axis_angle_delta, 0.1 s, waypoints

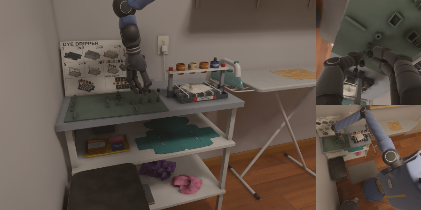R 343 -938 78, -18 -10 -98, 40 -92 2, 19, tips 0 -22 176, 15 20 178, -15 20 178. Base. Camera 619 -34 402, -34 -86 -39, -93 37 0

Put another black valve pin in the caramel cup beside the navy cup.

position: 0.0 0.0 -0.2; rotation: 0.72 -0.68 0.16 0.3; gripper: 2.0; thumb: 0.0 0.0 0.0; index: 0.0 0.0 0.1; middle: 0.0 0.0 0.0
base: 0.0 0.0 0.0
